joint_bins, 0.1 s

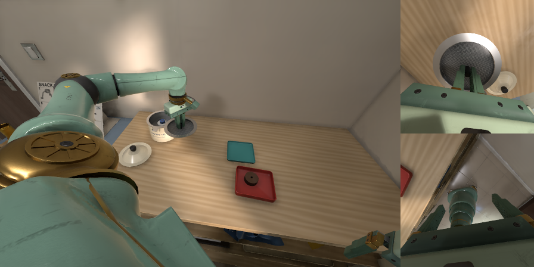R joints 104 41 -103 122 -117 96 -130, 382 -152 189, 0 0 -100, 0 -100 0, 110. L joints 66 83 -68 95 117 -101 -47, 400 519 148, -1 0 -100, -100 1 1, 13. Torso joints 384. Base. Head 48 42. Camera 107 62 577, 50 55 -67, 74 -67 0

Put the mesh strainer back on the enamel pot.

128 128 128 128 128 128 128 255 125 136 128 121 131 133 120 0 128 128 128 128 128 128
